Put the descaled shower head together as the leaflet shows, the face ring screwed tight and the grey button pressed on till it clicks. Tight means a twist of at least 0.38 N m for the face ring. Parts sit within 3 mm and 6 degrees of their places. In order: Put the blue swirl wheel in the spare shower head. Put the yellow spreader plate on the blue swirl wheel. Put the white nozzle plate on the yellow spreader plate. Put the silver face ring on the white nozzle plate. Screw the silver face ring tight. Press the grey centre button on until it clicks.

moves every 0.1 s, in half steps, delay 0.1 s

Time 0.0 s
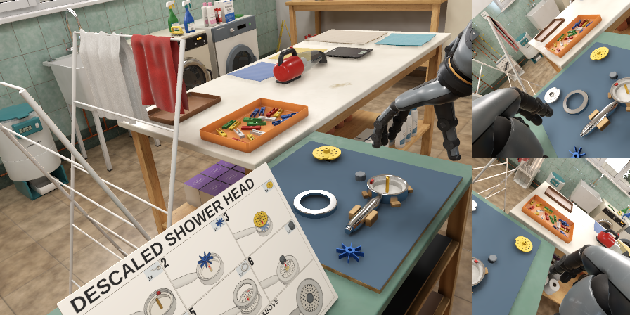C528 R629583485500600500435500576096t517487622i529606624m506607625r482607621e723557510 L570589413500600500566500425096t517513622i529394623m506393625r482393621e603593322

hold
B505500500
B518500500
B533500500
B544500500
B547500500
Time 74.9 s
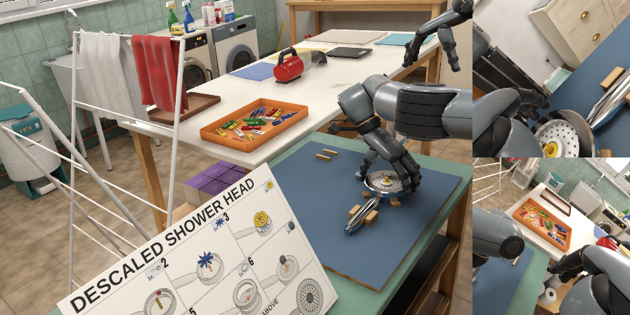C528 R612583504500600500435500576096t517487622i529606623m506607625r482607621e706557529 L580648478505600499440503580096t517524616i531379614m506382618r481386616e574576417

Li500502501m500499500
Lt500499500i500504502
L500500500500492500500i500504502
L500498500500474500500
L499498498500450500500i500501501e491492473
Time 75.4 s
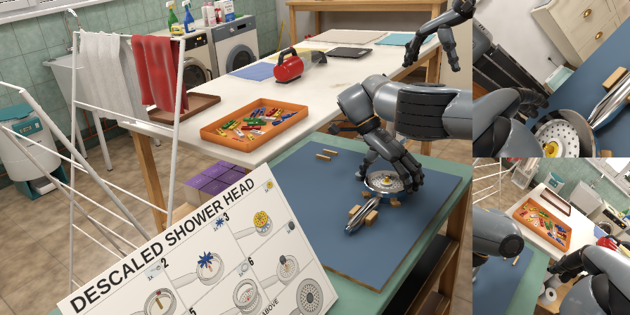C528 R612583504500600500435500576096t517487622i529606623m506607625r482607621e706557529 L580648478504600500433503574096t517524616i530383616m506381618r481382614e573576416

L499498498501426502500
L499498498501408502500
L499500498502396499500e483484421
L499500496502392499500
L501498497502392499500e496472403
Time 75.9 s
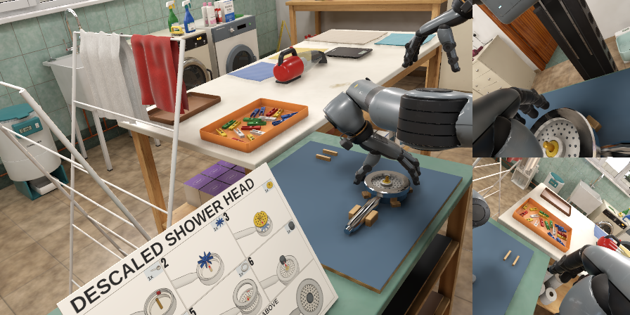C528 R612583504500600500435500576096t517487622i529606623m506607625r482607621e706557529 L579648478501600503401502486096t517524616i530383617m506381618r481382614e569572398

L503498497502392499500
L503500497500390500500
L501500497502402499500e515464425
L504498499504426499500
L504500499502442499500e514464471
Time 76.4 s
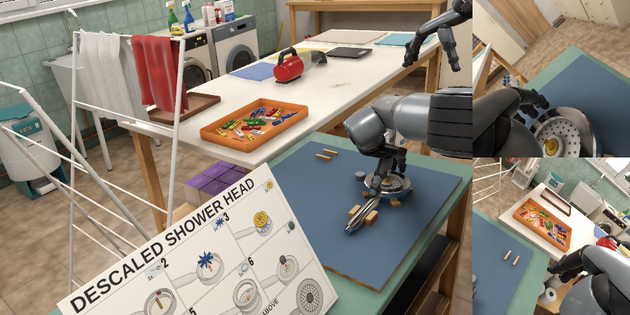C528 R612583504500600500435500576096t517487622i529606623m506607625r482607621e706557529 L579648477499600503443502418096t517524616i530383617m506381618r481382614e572563377

L502502499500448500500
L503498501501450502500
L504498500502452499500
L506500500502454499500e501520476
L506502498500454500500
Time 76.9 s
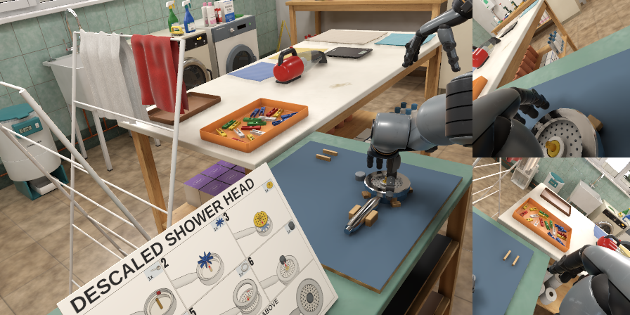C528 R613583504500600500435500576096t517487622i529606623m506607625r482607621e706557529 L580648477497600502487502401096t517524616i530383617m506381618r481382614e574560372

L504500499500454500500e497538475
L503500501501440502500e493550483
L500500500501418502500
L501498502501402502500
L502498506501396502500
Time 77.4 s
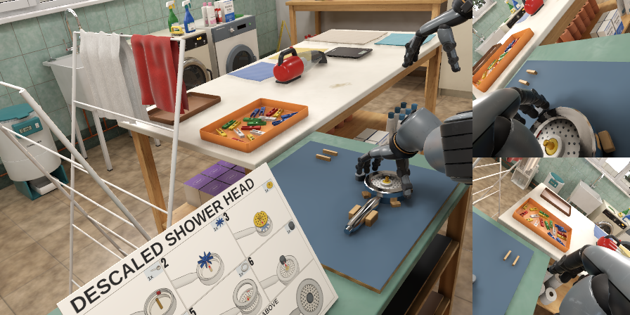C528 R612583504500600500435500576096t517487622i529606623m506607625r482607621e706557529 L580648477496600500560502420096t517524616i530383617m506381618r481382614e571571372

L502500506501396502500
L501504504498400501500
L501504502498414501500e492518589
L503502501498434501500e499500574
L503500501496458501500
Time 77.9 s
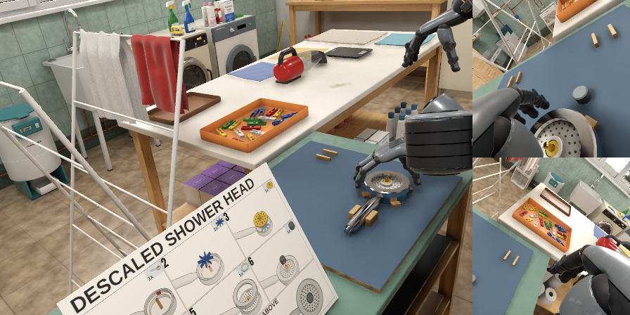C528 R612583504500600500435500576096t517487622i529606623m506607625r482607621e706557529 L580648478497600499599502483096t517524616i530383617m506381618r481382614e569577394

L502500499496482501500
L500500500498496501500
hold
hold
Lt500495502i499505503m500506503r500505503
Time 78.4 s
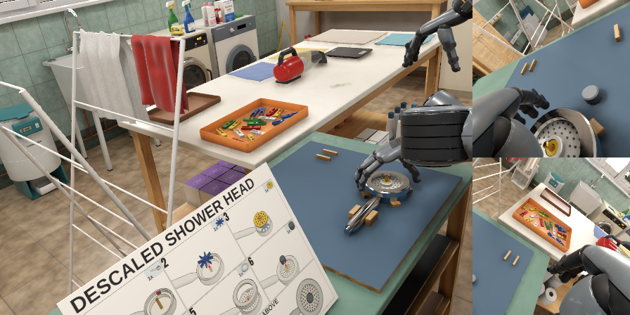C528 R612583504500600500435500576096t517487622i529606623m506607625r482607621e706557529 L580648478497600497600503491096t517524616i530383617m506381618r481382614e569578397

Lt500489506i499511507m500511507r501510506
Lt500489506i499512507m500512506r501511506
Li499513505m500512503r501511503
Lt500498501i500503501m500501500
Lt501490503i500504501
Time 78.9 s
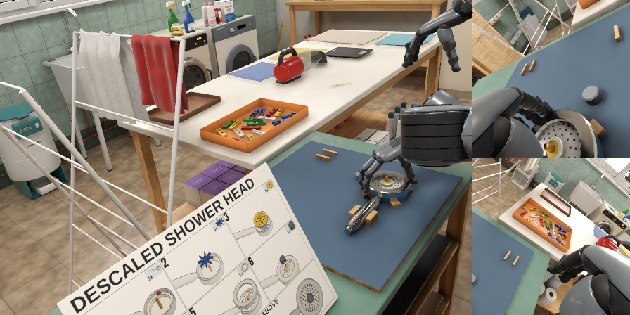C528 R612583504500600500435500576096t517487622i529606623m506607625r482607621e706557529 L580648478497600497600503491096t516517620i529392622m506392624r482398621e569577397

L502500499t501482505i500506502m500501500
Lt501479505i499510504m500505501
L497500499500508500500i499511504m500506501
L497502499500526500500t501482504i499512504
L499502498500550500500
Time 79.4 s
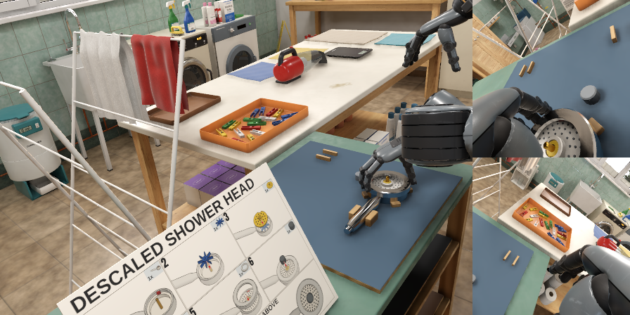C528 R613583504500600500435500576096t517487622i529606623m506607625r482607621e706557529 L581648478497600497597503477096t517514621i529391622m506392624r482398621e569577395

L499502498500576500500i499512504e503482426
L499502498499594498500
L499502496501602497500e516472405
L499504496502604499500
L499504498500600500500
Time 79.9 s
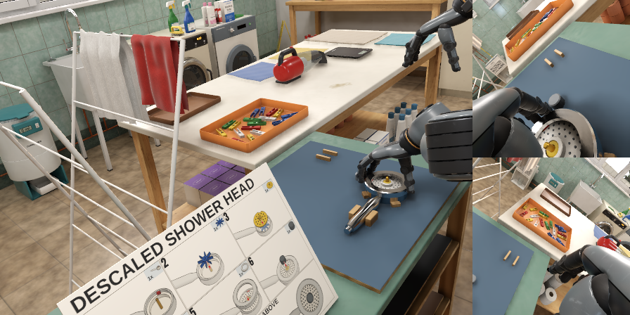C528 R612583504500600500435500576096t517487622i529606623m506607625r482607621e706557529 L580648478495600500551503414096t517514622i529391622m506392624r482398621e571571373

L499504498499592498500e514466471
L499504498501576497500
L497504499501558497500
L497504499500552500500
L497504499498550501500
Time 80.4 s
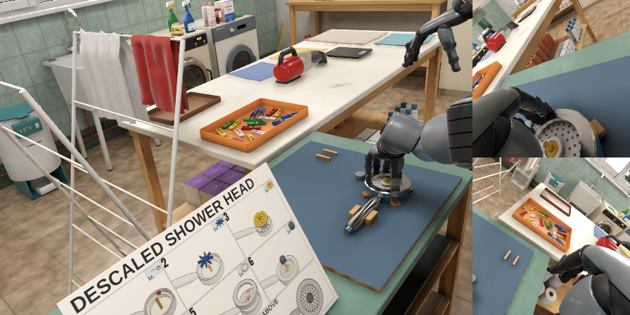C528 R613583504500600500435500576096t517487622i529606623m506607625r482607621e706557529 L580648478497600504481503402096t517513622i529391622m506392624r482398621e574563371

L496504500498550501500
L496504500498554501500e492508523
L497504499500556500500t499483504i499512504
L497504499499556498500
L497504499498572501500
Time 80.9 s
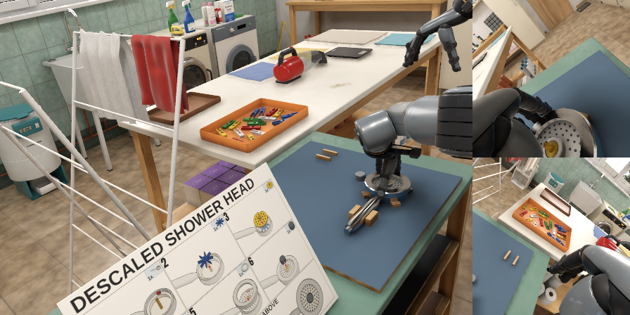C528 R613583504500600500435500576096t517487622i529606623m506607625r482607621e706557529 L580648478499600504440503420096t517514622i529391622m506392624r482398621e572565377

L498504501498594501500
L497504503499606498500e486538589
L497502503499610498500
L499502503500610500500e502524603
L499502503500610500500
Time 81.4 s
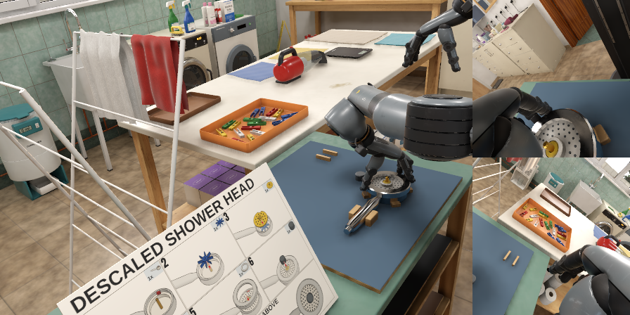C528 R612583504500600500435500576096t517487622i529606623m506607625r482607621e706557529 L580648478503600504400503504096t516513622i529391622m506391624r482398621e569574399

L500502504498606501500
L500502504498600501500e520512576
L499500503498582501500
L501500502498562501500
L501500502500536500500
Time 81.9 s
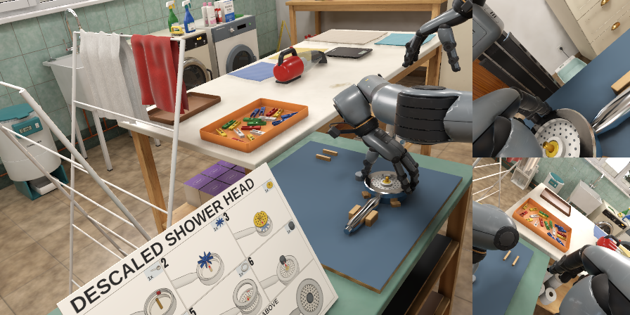C528 R613583504500600500435500576096t517487622i529606623m506607625r482607621e706557529 L580648478504600500435503576096t516513622i529391622m506391624r482398621e573577416

L498500501500514500500
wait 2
Lt501485503i500511503
Lt501494502i500505502m500503501
Lt500501500i500499500m500499500
L500500500m500499499r500499500
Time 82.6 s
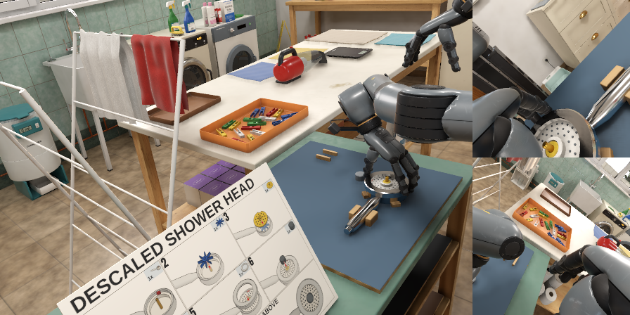C528 R613583504500600500435500576096t517487622i529606623m506607625r482607621e706557529 L580648478504600500440503580096t515515621i530390622m506390624r482398621e573577417

Lt500502499i500498499m500499499r500498500
Li501495497m500498498r500497500
Lt500504497i500496497m500496497r500495500
Lt501508496i501491494m500492495r499488495
Li501491493m500494496r499487494
Lt501505498i501490493r499491495
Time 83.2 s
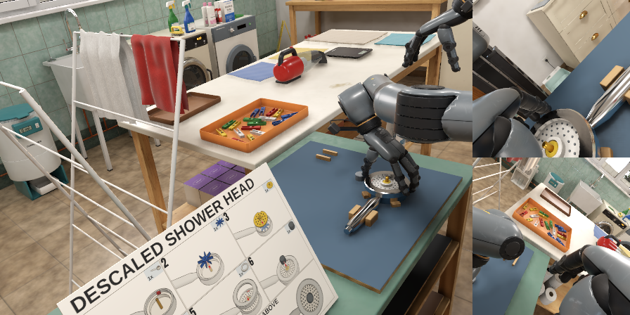C528 R612583504500600500435500576096t517487622i529606623m506607625r482607621e706557529 L580648478504600500440503580096t516521618i530385620m506383619r481388618e573577417

Li500497497
Li500502500
Li500504502
hold
hold
L500500500500486500500
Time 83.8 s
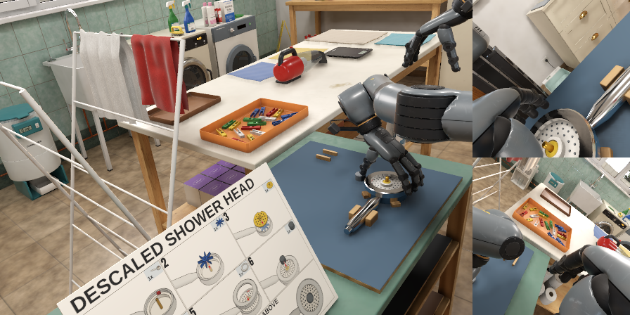C528 R612583504500600500435500576096t517487622i529606623m506607625r482607621e706557529 L580648478504600500440503580096t516524616i530383617m506382618r481382615e573577417

L500498500500466500500
L499498498500442500500e490492465
L499498496500420500500
L499496496502404499500e481486432
L500498496502396499500
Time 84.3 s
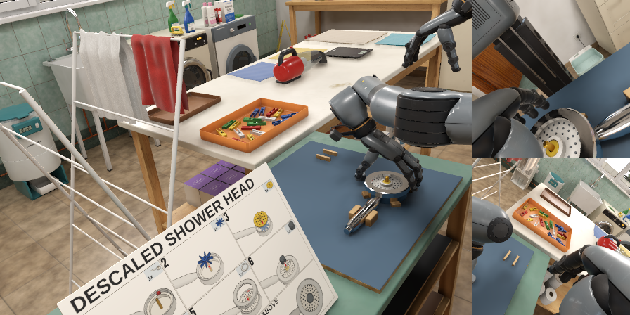C528 R612583504500600500435500576096t517487622i529606623m506607625r482607621e706557529 L580648478503600502409502540096t517524616i530383617m506382618r481382615e570575406

L500498496500392500500e490476405
L500500496501390497500
L503500497502390499500e506466403
L503500497500392500500
L504498499502408499500
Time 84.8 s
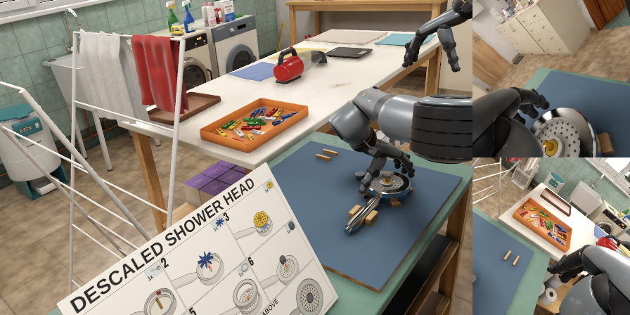C528 R612583504500600500435500576096t517487622i529606623m506607625r482607621e706557529 L579648477499600503419501442096t517524616i530383617m506382618r481382615e570567381

L504498499504432499500e515464457
L502500499503444501500
L502500499501446502500
L504500499502450499500
L506498500502452499500
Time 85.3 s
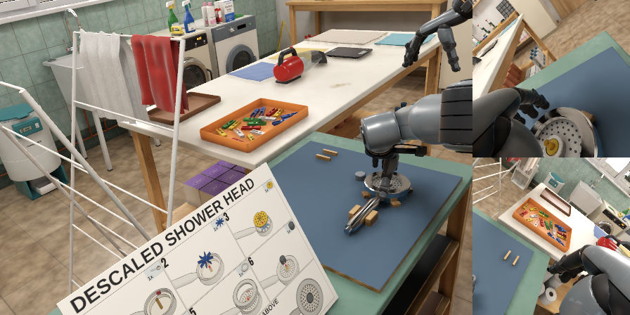C528 R612583504500600500435500576096t517487622i529606623m506607625r482607621e706557529 L579648477497600503473502404096t517524616i530383617m506382618r481382615e574561373

L506500500500452500500
L504500500500450500500
L503500501500446500500
L503500501501430502500
L503500501501416502500
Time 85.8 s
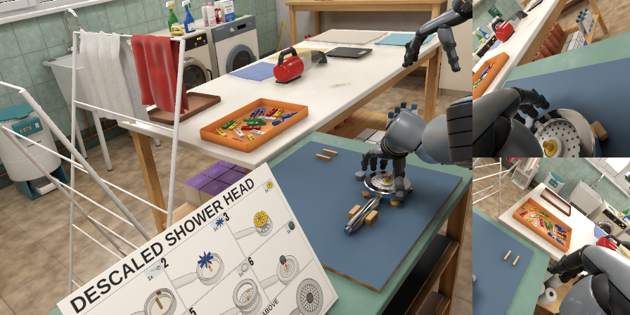C528 R612583504500600500435500576096t517487622i529606623m506607625r482607621e706557529 L580648477496600501518501402096t517524616i530383617m506382618r481382615e573566370

L501500502503404501500
L500500504501396502500
L500500504498398501500
L501502504498404501500e490520599
L503502501498420501500
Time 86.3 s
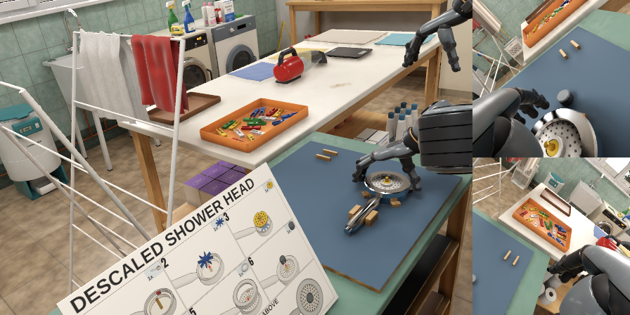C528 R612583504500600500435500576096t517487622i529606623m506607625r482607621e706557529 L580648478497600499590502456096t517524616i530383617m506382618r481382615e569574389

L503500501498442501500
L502502499496468501500
hold
hold
L500500500500500500500t500499500i500501501m500501501r500503501
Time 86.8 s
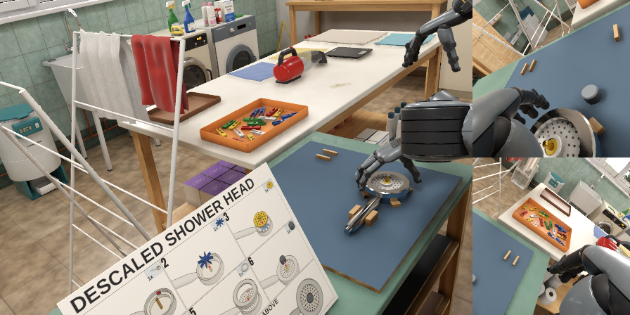C528 R612583504500600500435500576096t517487622i529606623m506607625r482607621e706557529 L581648478497600497600503491096t517524616i530383617m506382618r481382615e569576398

Lt500493503i499507505m500507505r501508505
Lt500489506i499512507m500512507r501512506
Lt500490505i499514506m500512505r501512505
Lt500495502i499511503m500512502r501511502
Lt500495502i500502501m500499500r500504501
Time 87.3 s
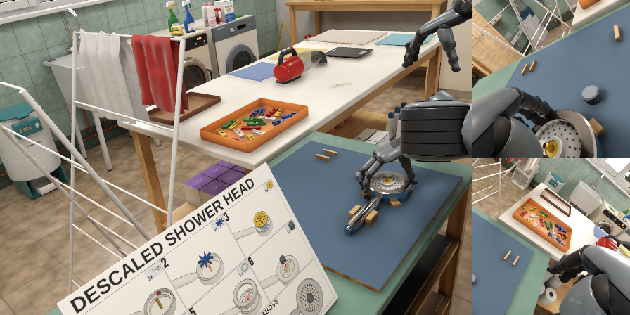C528 R612583504500600500435500576096t517487622i529606623m506607625r482607621e706557529 L580648478497600497600503491096t516517620i529394623m506394624r482397621e569576398

Lt501483505i500504502m500500501
Lt501473506i499510503m500503501
Lt501470506i499515504m500508501
L497502499500516500500t501473505i499516505
L497502499500536500500i499517505m500510501
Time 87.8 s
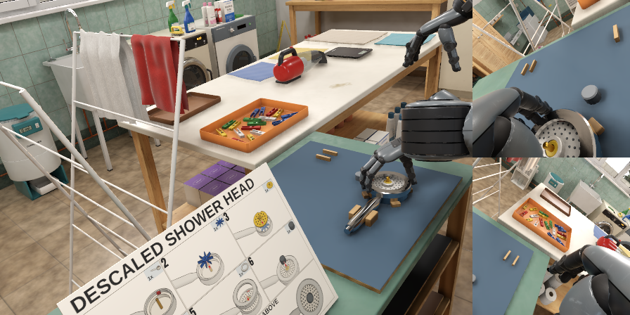C528 R613583504500600500435500576096t517487622i529606623m506607625r482607621e706557529 L581648478496600497598503483096t516513622i529392623m506392624r482397621e569576396

L497504497500562500500i499517505e499480438
L499504496500584500500m500509501
L499504496500598500500
L498506494499604498500
L496504495499602498500
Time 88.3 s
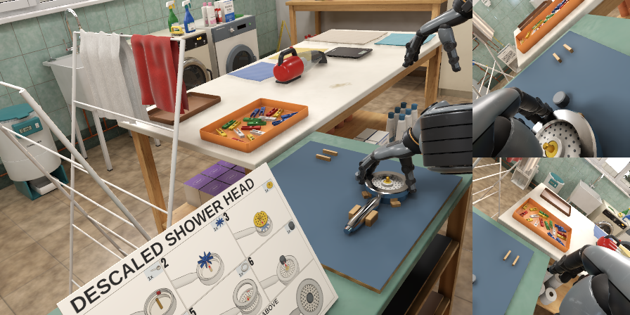C528 R613583504500600500435500576096t517487622i529606623m506607625r482607621e706557529 L580648477495600500553503415096t517513622i529392623m506392624r482397621e571571376

L496506495499598498500e517468452
L496506495502584499500
L497504497502566499500
L495504498499552498500
L495506498500548500500e503466523
